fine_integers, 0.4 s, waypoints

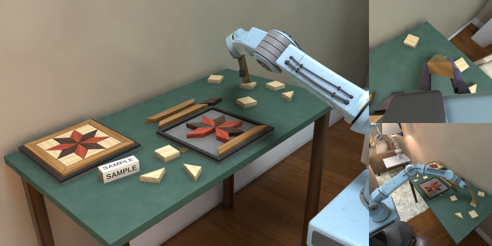R 816 -302 174, 57 -65 -50, -57 -75 33, 29. Base. Camera -181 957 659, 65 -62 -44, -70 -71 -4
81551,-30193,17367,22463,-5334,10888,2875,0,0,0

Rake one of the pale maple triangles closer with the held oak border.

78856,-28692,18252,23413,-5213,9471,2052,-5,0,0
